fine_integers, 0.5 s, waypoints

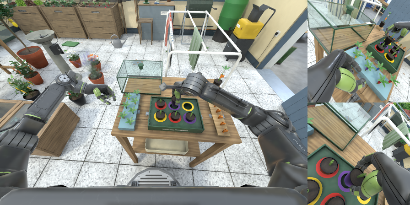R 484 -119 96, 0 0 -100, 100 2 0, 42, tips 15 17 124, 24 74 125, 6 74 125, -10 42 56, -22 42 51. L 475 227 89, -55 -65 -53, -81 57 14, 10, tips 15 -29 124, 16 -64 125, 6 -43 75, -10 -40 66, -21 -39 60. Base. Head 0 52. Camera 99 1 549, 62 0 -78, 0 -100 0
48376,-11912,9649,22003,22401,-36,4203,1537,1708,12419,2406,7408,12524,635,7413,12543,-1037,4219,5612,-2191,4195,5052,47462,22707,8865,10695,-18788,4106,969,1530,-2894,12398,1561,-6387,12489,610,-4340,7459,-979,-4006,6593,-2113,-3864,5996,0,0,0,-12,8995

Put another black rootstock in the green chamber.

48369,-11808,6755,22001,22418,-47,2753,1621,2811,12291,2337,6790,12435,612,6864,12385,-1058,4241,5592,-2154,4194,5043,47434,22722,8869,10699,-18789,4111,1019,1518,-2945,12391,1545,-6430,12491,639,-4363,7471,-1006,-4034,6649,-2134,-3868,5976,8,5,2,3,8981
